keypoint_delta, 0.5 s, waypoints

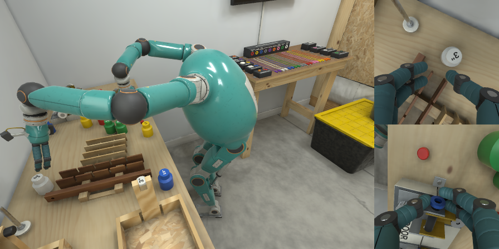R -339 518 898, -5 99 13, -76 4 -65, 14, tips 0 -17 145, 12 11 145, -12 18 147. L -521 440 456, -25 94 -24, -69 0 72, 26, tips 0 22 145, 12 -21 147, -12 -21 146. Base. Camera 1443, -4 57 82, 100 7 0

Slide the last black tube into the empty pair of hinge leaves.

R500500500511499509489501491t500492500i500510501m500507500 L500500500497500503503500497t500500500i500500500m500500500 B500500500
